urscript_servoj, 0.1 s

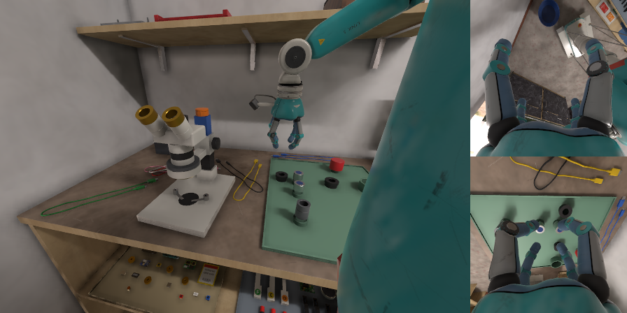R joints 81 110 -106 120 -94 61 -45, 309 -537 177, 5 -12 -99, -32 -94 10, 44, tips 0 -28 123, 28 0 123, 0 29 123, -29 0 123. L joints 99 76 -57 103 -60 116 -16, 373 303 486, -5 0 -100, 28 -96 -2, 126, tips 0 73 123, 73 0 123, 0 -73 123, -73 0 123. Torso joints 534. Base. Head -53 24. Camera 132 -73 342, 55 -73 -41, -80 -61 0
servoj([1.4077, 1.9134, -1.8470, 2.0863, -1.6386, 1.0566, -0.7873]) # right
rq_move(166) # right
set_thumb([0.000, -0.028, 0.123]) # right
set_index([0.028, 0.000, 0.123]) # right
set_middle([0.000, 0.029, 0.123]) # right
set_ring([-0.029, 0.000, 0.123]) # right
servoj([1.7256, 1.3197, -0.9898, 1.7909, -1.0465, 2.0182, -0.2744]) # left
rq_move(0) # left
set_thumb([0.000, 0.073, 0.123]) # left
set_index([0.073, 0.000, 0.123]) # left
set_middle([0.000, -0.073, 0.123]) # left
set_ring([-0.073, 0.000, 0.123]) # left
set_torso([0.534])
set_base([0.000, 0.000, 0.0000])
set_head([-0.9193, 0.4201])

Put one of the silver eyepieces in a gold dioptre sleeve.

servoj([1.2950, 1.8930, -1.9159, 1.9412, -1.5567, 0.8851, -0.9564]) # right
rq_move(167) # right
set_thumb([0.000, -0.029, 0.123]) # right
set_ring([-0.028, 0.000, 0.123]) # right
set_base([0.000, 0.000, 0.0004])
